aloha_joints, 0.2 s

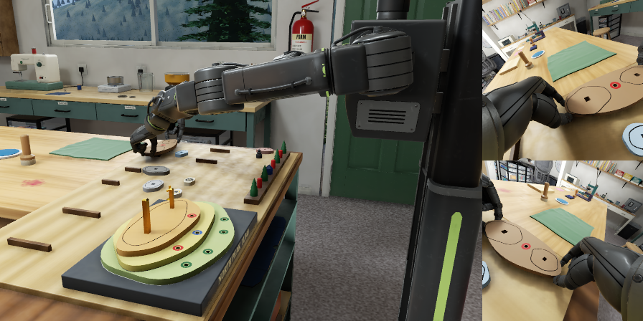R joints 80 37 -99 52 115 -33 -2, 699 -243 33, -1 34 -94, 99 15 4, 9, tips 9 24 105, 12 54 106, 5 37 63, -9 34 56, -18 33 50. L joints 79 2 -99 48 59 -39 74, 695 -63 34, 6 -34 -94, -100 -6 -4, 7, tips 11 -26 104, 13 -54 106, 6 -37 62, -8 -34 56, -18 -33 50. Torso joints 667. Base. Camera 104 943 366, 27 -92 -30, -96 -29 1
[1.386, 0.028, -1.735, 0.835, 1.021, -0.688, 1.299, 0.08, 0.011, -0.026, 0.104, 0.013, -0.054, 0.106, 0.006, -0.037, 0.062, -0.008, -0.034, 0.056, -0.018, -0.033, 0.050, 1.395, 0.646, -1.730, 0.904, 2.004, -0.571, -0.030, 0.12, 0.009, 0.024, 0.105, 0.012, 0.054, 0.106, 0.005, 0.037, 0.063, -0.009, 0.034, 0.056, -0.018, 0.033, 0.050, 0.667, 0.000, 0.000, 0.000]

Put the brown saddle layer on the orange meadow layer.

[1.387, 0.025, -1.733, 0.837, 1.024, -0.686, 1.296, 0.04, 0.014, -0.027, 0.104, 0.013, -0.050, 0.105, 0.005, -0.036, 0.061, -0.008, -0.034, 0.056, -0.018, -0.033, 0.050, 1.399, 0.649, -1.735, 0.920, 2.000, -0.566, -0.018, 0.00, 0.017, 0.031, 0.104, 0.013, 0.051, 0.105, 0.005, 0.037, 0.062, -0.009, 0.034, 0.056, -0.018, 0.033, 0.050, 0.667, 0.000, 0.000, 0.000]
